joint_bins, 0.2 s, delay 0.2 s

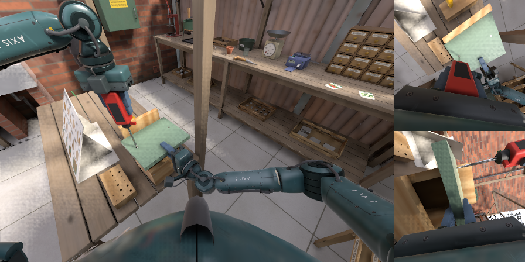R joints 52 20 -98 99 -54 -41 18, 459 124 210, 69 73 -1, 0 1 100, 18. L joints 108 48 -93 99 -75 99 -127, 456 226 385, -1 0 -100, 2 -100 0, 42. Torso joints 480. Base. Head 0 44. Camera 112 0 631, 72 0 -70, 0 -100 0

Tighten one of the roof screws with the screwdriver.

128 128 128 128 128 128 128 1 128 128 128 130 129 128 130 74 128 128 128 128 128 128
